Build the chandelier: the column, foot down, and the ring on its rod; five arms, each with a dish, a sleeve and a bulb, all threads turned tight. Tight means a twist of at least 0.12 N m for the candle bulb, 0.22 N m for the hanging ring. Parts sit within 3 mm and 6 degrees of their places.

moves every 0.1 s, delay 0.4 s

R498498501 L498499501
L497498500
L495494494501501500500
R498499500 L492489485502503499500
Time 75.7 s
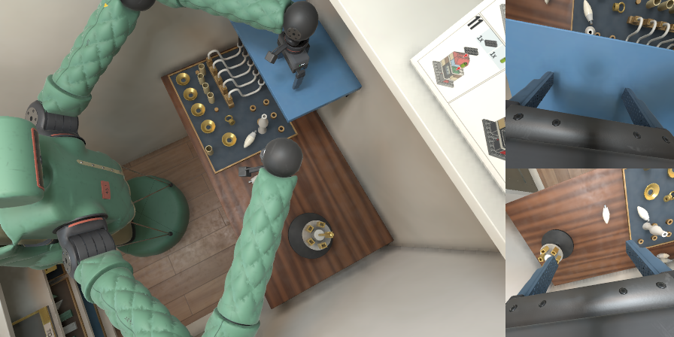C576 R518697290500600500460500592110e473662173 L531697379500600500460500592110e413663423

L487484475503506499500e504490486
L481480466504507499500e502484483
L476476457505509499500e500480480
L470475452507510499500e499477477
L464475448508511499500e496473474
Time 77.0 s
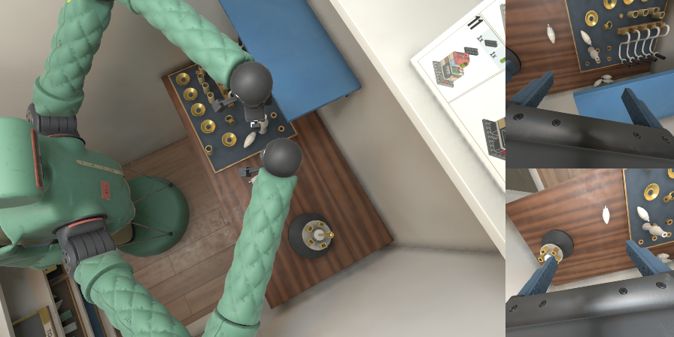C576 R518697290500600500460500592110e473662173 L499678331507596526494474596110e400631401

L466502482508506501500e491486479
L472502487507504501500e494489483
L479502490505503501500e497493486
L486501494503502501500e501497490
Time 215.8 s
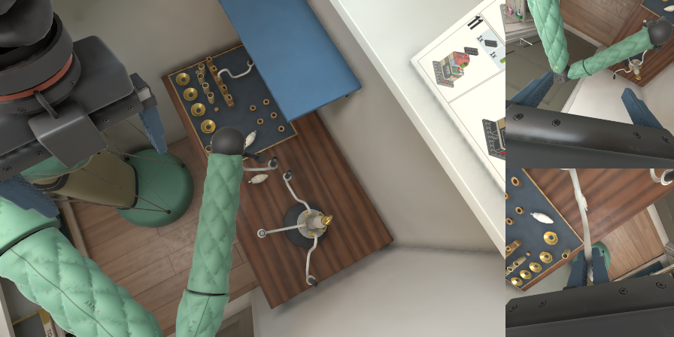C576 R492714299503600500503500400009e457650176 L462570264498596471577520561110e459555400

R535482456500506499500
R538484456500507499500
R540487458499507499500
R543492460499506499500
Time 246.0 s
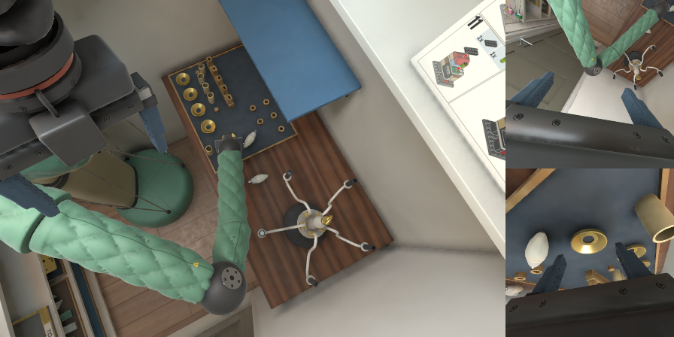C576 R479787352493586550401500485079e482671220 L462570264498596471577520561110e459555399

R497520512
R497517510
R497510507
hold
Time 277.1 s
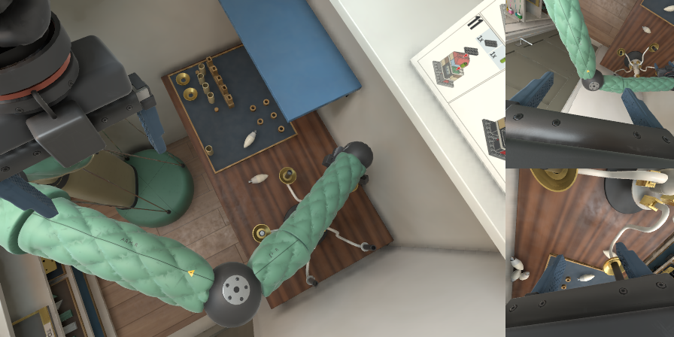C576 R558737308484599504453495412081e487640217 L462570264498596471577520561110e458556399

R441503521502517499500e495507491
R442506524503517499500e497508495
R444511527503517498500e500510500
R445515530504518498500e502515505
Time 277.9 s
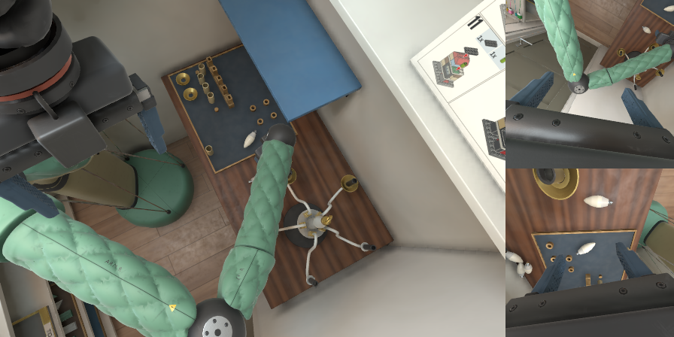C576 R508740327492599515416502445081e482638207 L462570264498596471577520561110e458556399

R454521537506516500500
R456521537506516500500
R457521538506516500500e503542526
R457521540506515500500
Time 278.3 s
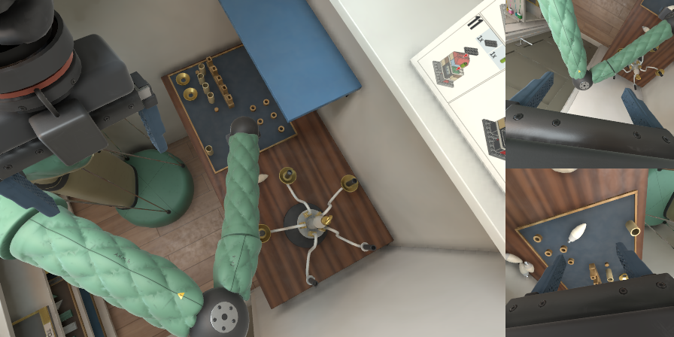C576 R487749342499597523405506470081e484649213 L462570264498596471577520561110e459555399

R458522541506515500500
R459522541507514501500
R460523541507513501500
R460524543506513501500e486555535
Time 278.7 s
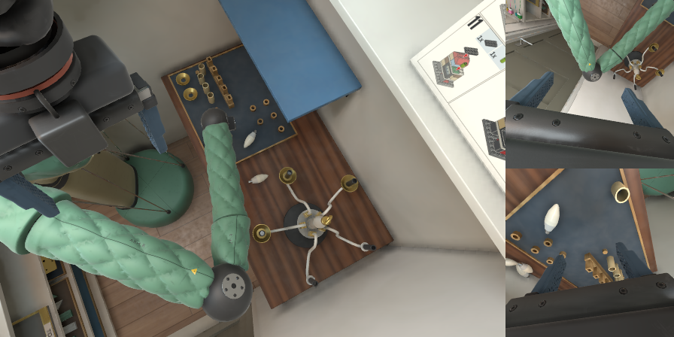C576 R468759359505595532400508494081e485668225 L462570264498596471577520561110e459556399

R463523542506512501500e484550536
R464523543506511501500e480549535
R465524544506511501500e476549536
R468524544506510501500e475545536
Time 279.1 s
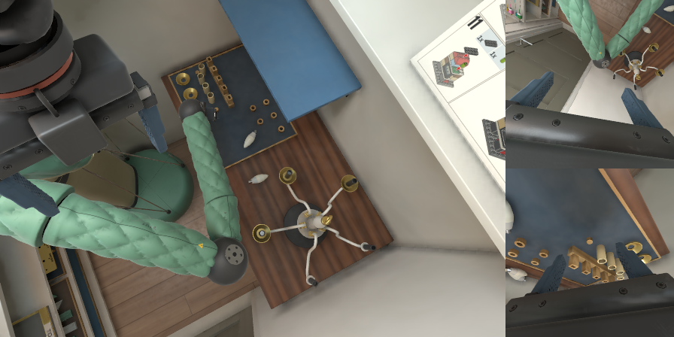C576 R451769377511591539401505515081e481693240 L462570264498596471577520561110e459556399

R472524541505508501500e476538534
R480520534503505500500e481527529
R489515524e489515521
R496508512501501500500e497505509
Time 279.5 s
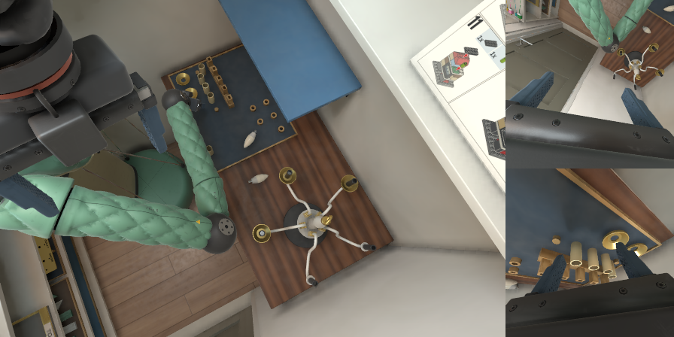C576 R438779394516588544405502530081e470715257 L462570264498596471577520561110e459556399

Re500500502
hold
hold
hold
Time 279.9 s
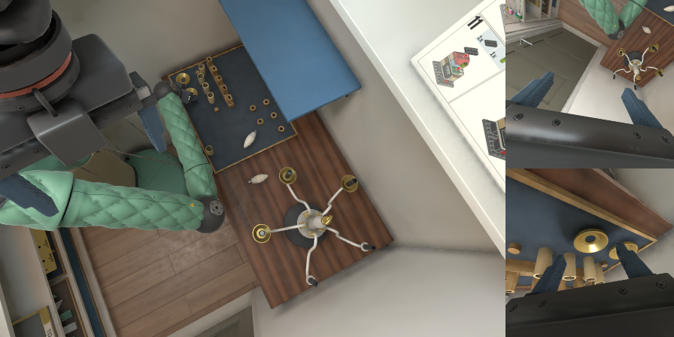C576 R430787408518587546407500537081e464723267 L462570264498596471577520561110e459556398

hold
hold
R499500500
hold
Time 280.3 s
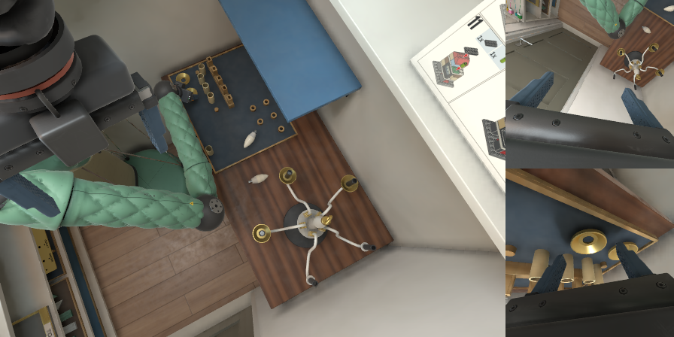C576 R431787407518586547407500537081e464723267 L462570264498596471577520561110e459556398

hold
hold
R501508505
R503516509
R503519511
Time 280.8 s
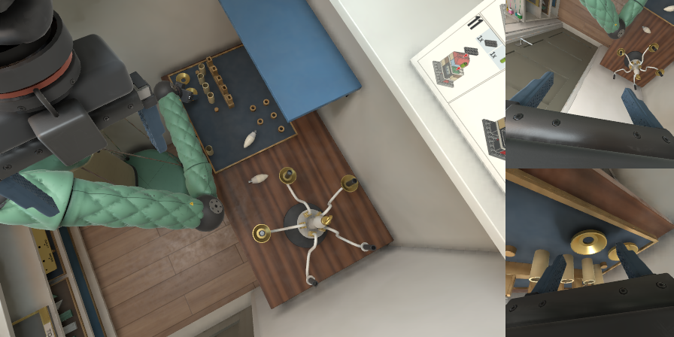C576 R431787407518586547407500537081e464723266 L462570264498596471577520561110e459556398

R502517510
R501510506
hold
hold
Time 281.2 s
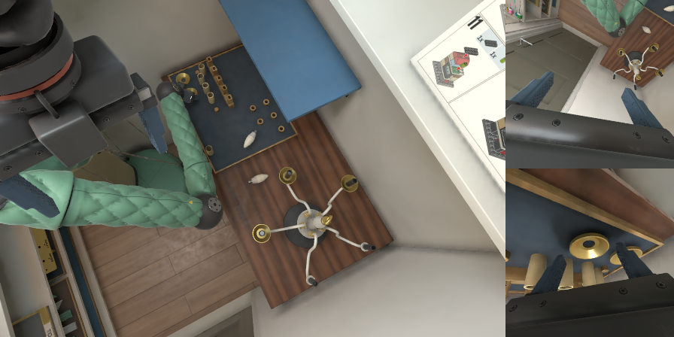C576 R432794411518586547407500537081e462726269 L462570264498596471577520561110e459556398

R499499500500499500478
R499499500
hold
hold
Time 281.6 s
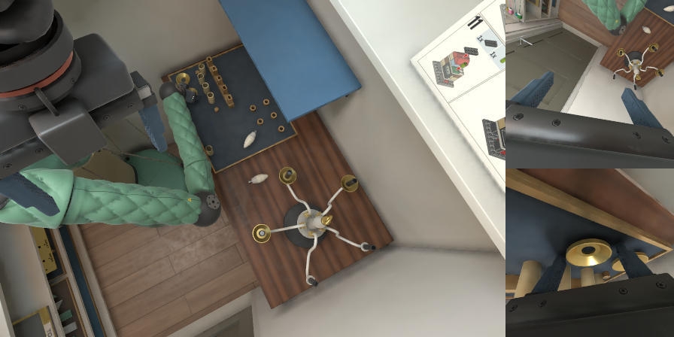C576 R433796412518587547407500537081e461727270 L462570264498596471577520561110e459556398

hold
hold
hold
hold
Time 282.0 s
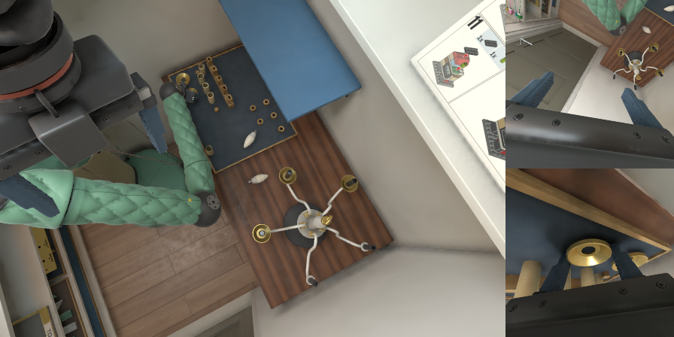C576 R433796412518587547407500536065e462726270 L462570264498596471577520561110e459556398

R499489498500501500505
R501477494e511488495
R507468483499501499500
R514463472498503499500
R521461466499504500500e517476465
R527462464499504501500e517472462
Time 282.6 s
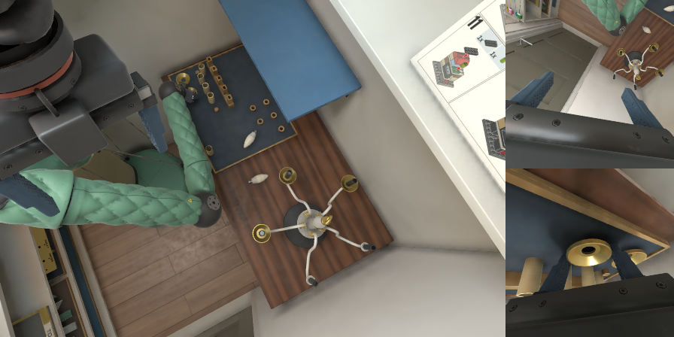C576 R433792411518586547407500537065e463724269 L462570264498596471577520561110e459556398

R532464464499505500500e516471460
R534466464499505500500e513470460
R535469465499505500500e511470459
R537469465499506500500e509469459
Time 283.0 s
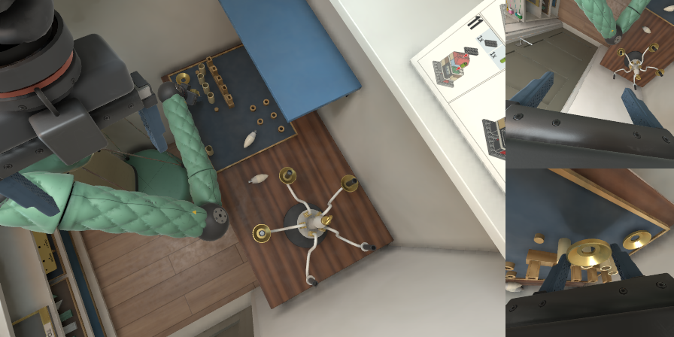C576 R442775396521587544409500542065e470715255 L462570264498596471577520561110e459556398

R537471465499506500500e506469460
R538471465499505500500
R539473465499505500500
R540474465499506500500
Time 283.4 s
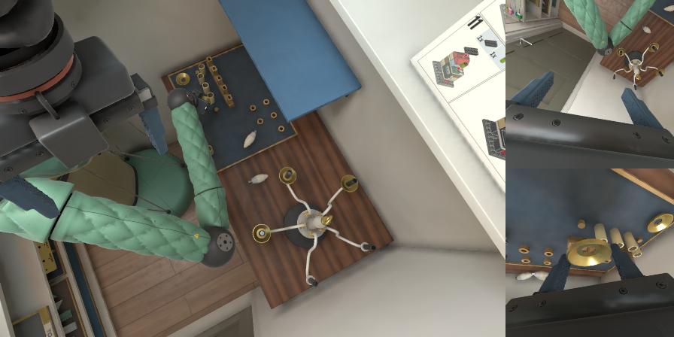C576 R458761380524588542413501549065e475702237 L463570264498596471577520561110e459556399

R541475465499507500500e498470464
R540476466499506500500e497470467
R541476466499506500500e495472467
R541477465499507500500e493475469
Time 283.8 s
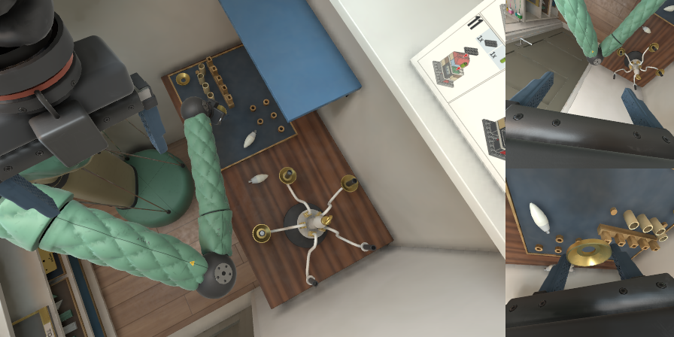C576 R476749364527588538417501556065e475689219 L463570264498596471577520561110e459556399

R542478464499507499500e491476469
R543478464499507499500e491477473
R543479465499507499500e491479476
R544480465499507500500e491482478
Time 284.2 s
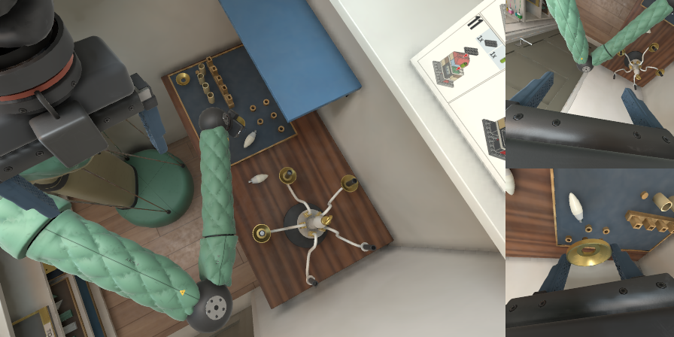C576 R497738346531589534424501565065e473677205 L463570264498596471577520561110e459556399

R543481465500506500500e491483481
R544483465500506499500e491485482
R544483465500507499500e492488486
R544484464499507499500e493489488
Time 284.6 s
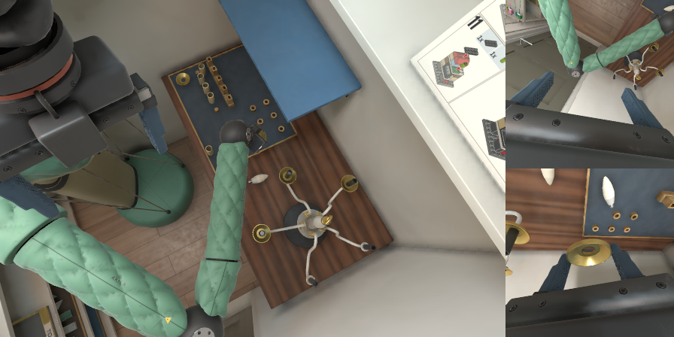C576 R517730329535589530431502573065e468667193 L462570264498596471577520561110e459556399

R545484464499507499500e495488490
R545485464500507499500
R544487465500507499500
R544488464500507499500
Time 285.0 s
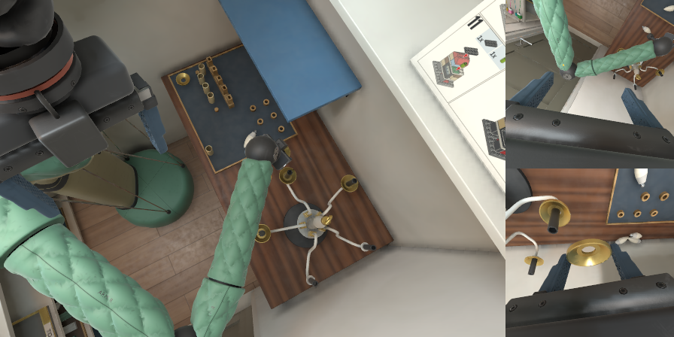C576 R537723313538589526439503579065e464660186 L463570264498596471577520561110e459556399

R546489462500507499500
R545490463500507499500e503495502
R544492464500506499500e505497505
R545493463500506499500e506500507
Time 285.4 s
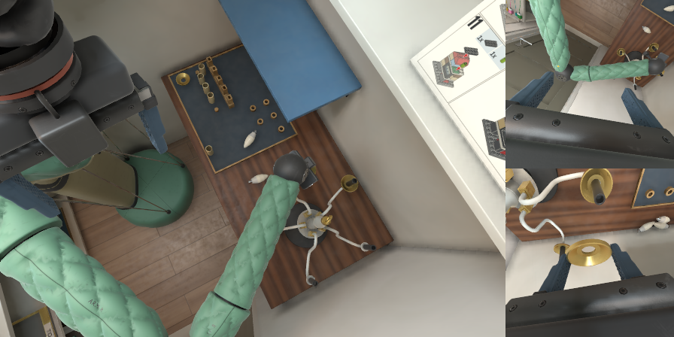C576 R554719299541588523447503584065e462656182 L463570264498596471577520561110e459556400

R544496462501507499500e507501508
R544498461501507499500e508503510
R542501460500506498500e510504512
R541505459500506498500
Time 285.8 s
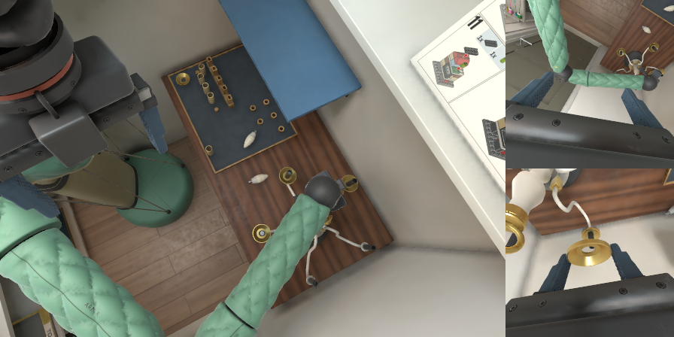C576 R578716279544588519456503590065e462654182 L462570264498596471577520561110e459556400

R537512458501506499500
R532518458502506500500
R525524461502505500500
R519529465501504500500e509516516
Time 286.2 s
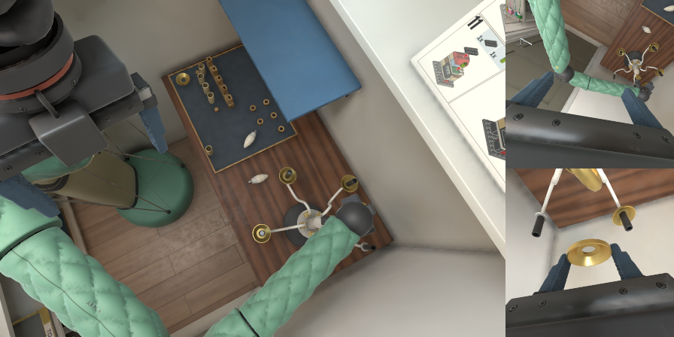C576 R595717263546587516464502593065e464654184 L463570264498596471577520561110e459556400

R513524473e510513516
R508518482500501500500
R503508493
R499500500
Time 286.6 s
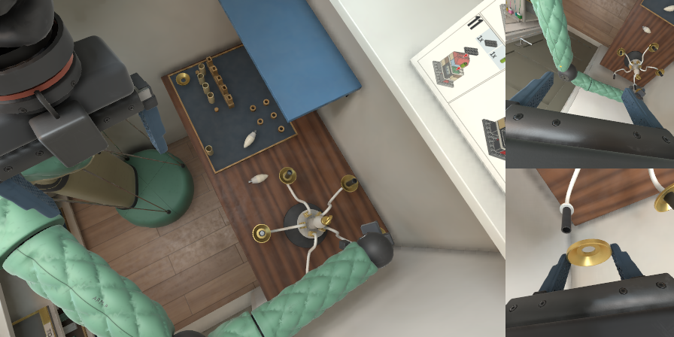C576 R608730244547587515471499596065e465659187 L463570264498596471577520561110e458556400

hold
hold
hold
hold
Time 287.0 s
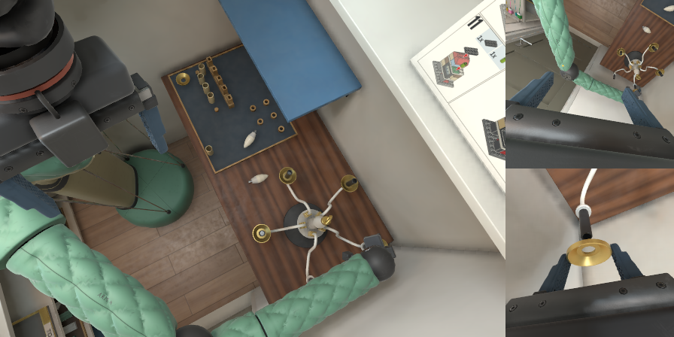C576 R610734240547587515472499596065e466661188 L463570264498596471577520561110e458556400

hold
R499497502
hold
hold
hold
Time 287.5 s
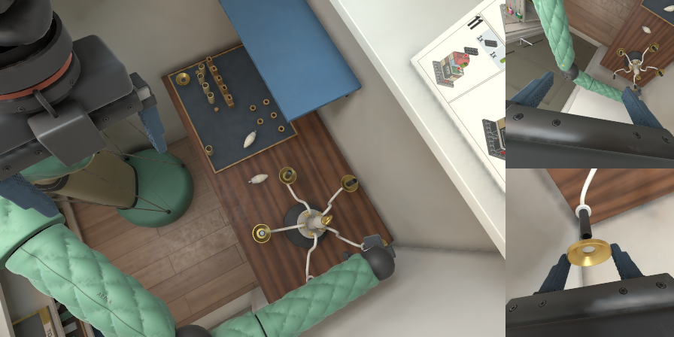C576 R610734240547587515472499596065e466661188 L463570264498596471577520561110e458556400

R498508501
R499518500
R499519500
R498514500
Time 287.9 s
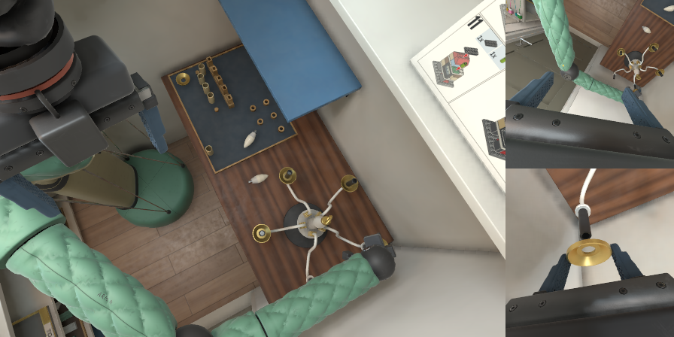C576 R610734240547587515472499596065e466661188 L462570264498596471577520561110e458556400

R498507501
hold
hold
hold
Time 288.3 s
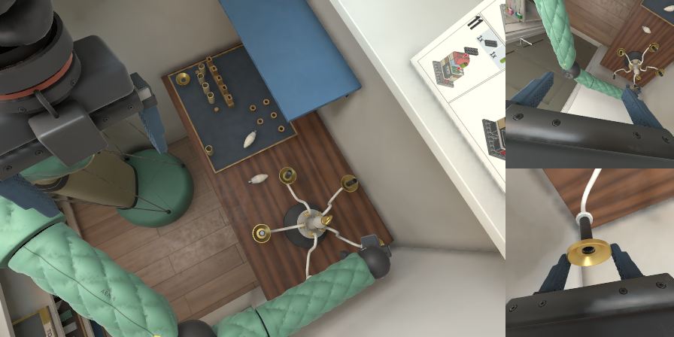C576 R610742240547587515472499596065e466665190 L463570264498596471577520561110e458556400

hold
hold
R499506501
R498514501
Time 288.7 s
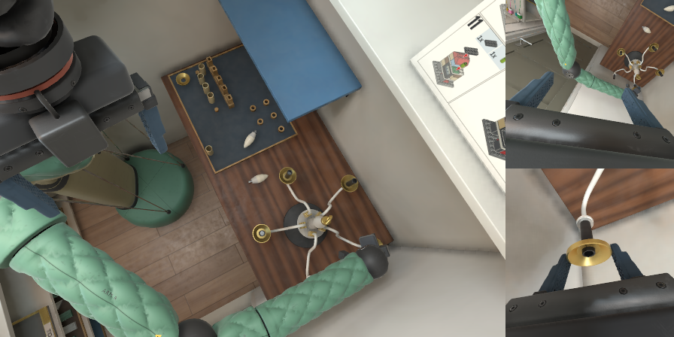C576 R610742240547587515472499596065e466666190 L462570264498596471577520561110e458556400

R498520502e508513517
R498522501e509514518
R498518501e507514517
R497514501500500500515
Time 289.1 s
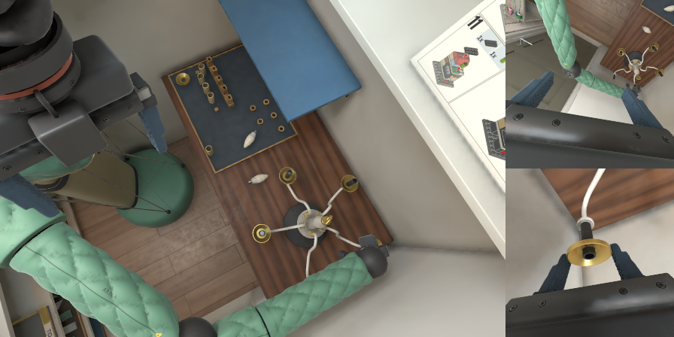C576 R610746240547587515471499596065e466667191 L462570264498596471577520561110e458556400

R498505500
R498500501
hold
hold
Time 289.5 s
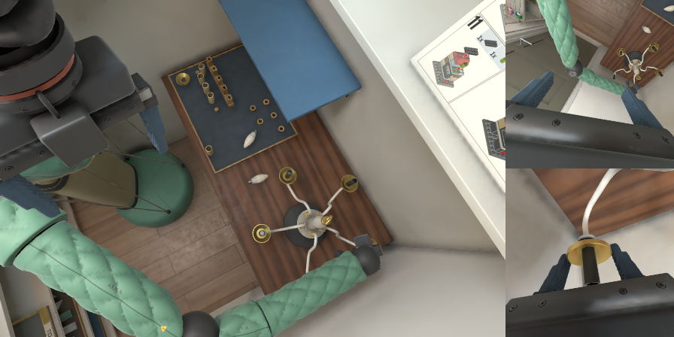C576 R610755240547587515472498596065e467671193 L463570264498596471577520561110e458556400

hold
R496486500
R492473500
R487459503
R481450510500499500500e497482489
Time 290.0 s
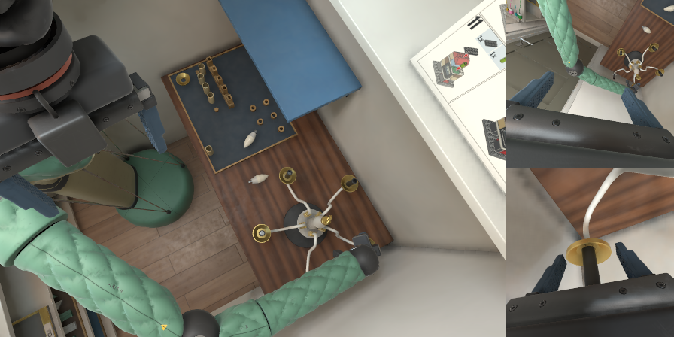C576 R610756240547587515472498596080e467671193 L462570264498596471577520561110e458556400

R478448520499498499500e498480490
R475451530498497499500e501484495
R472458539498496500500e502488499
R471464543498496500500e504490502
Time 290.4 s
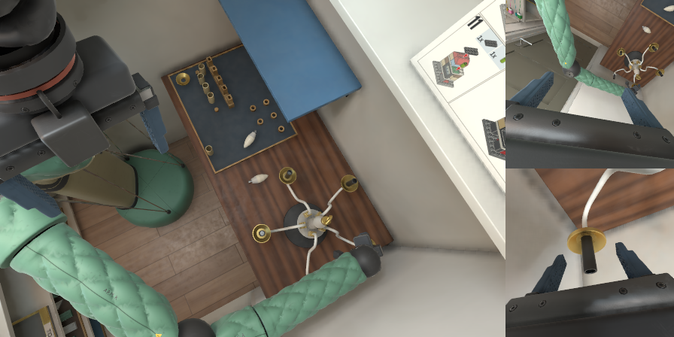C576 R606743241547587515471499596080e463664186 L463570264498596471577520561110e458555400

R467473547498496500500e504494503
R463478548498495500500e504498504
R461485546498495500500e504501505
R459490547498495499500e506501507
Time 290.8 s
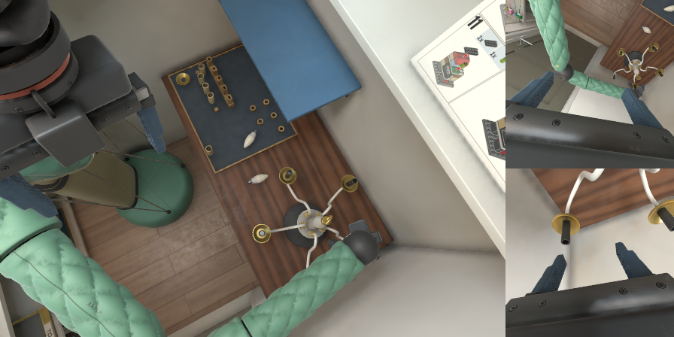C576 R595723255547587515467502594080e461656181 L462570264498596471577520561110e459556400

R457495548499495499500e507502508
R457499547500494500500
R455503548501493500500
R456507546501493500500
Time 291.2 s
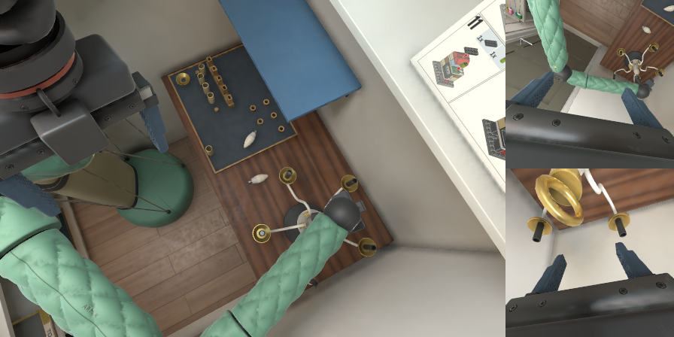C576 R577715278547587516460506591080e461654180 L463570264498596471577520561110e459556400

R455510545501493500500e506510509
R455511543502493500500
R454512543502493499500
R454514542502493499500
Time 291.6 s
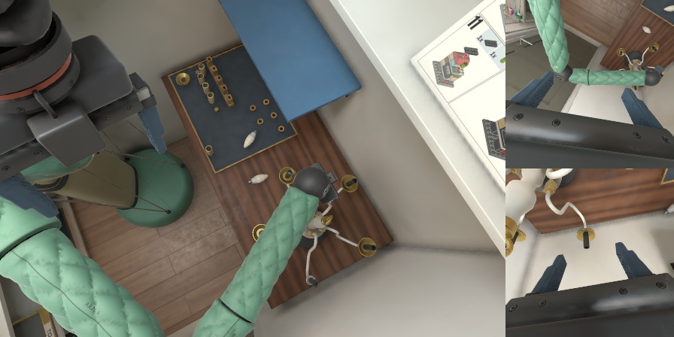C576 R558717298546586520451505587080e463657183 L462570264498596471577520561110e459556400

R453516542503493499500e506519514
R455517540503493499500e507516515
R454518541503492499500e507520518
R454519541503492499500e506523518
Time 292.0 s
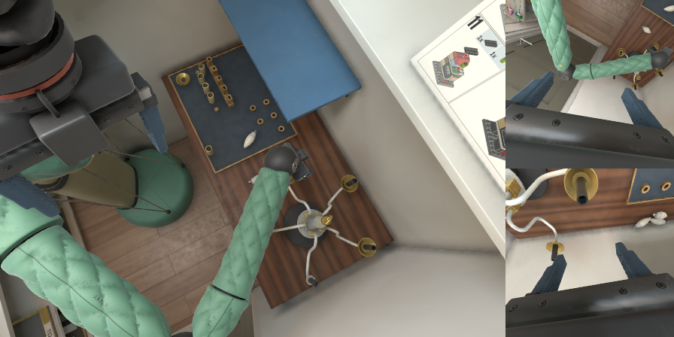C576 R538723317545585528442504582080e465662187 L462570264498596471577520561110e459556399

R455520540503493499500
R456519539503493499500
R455520539503493499500
R455521539503493498500e503528524
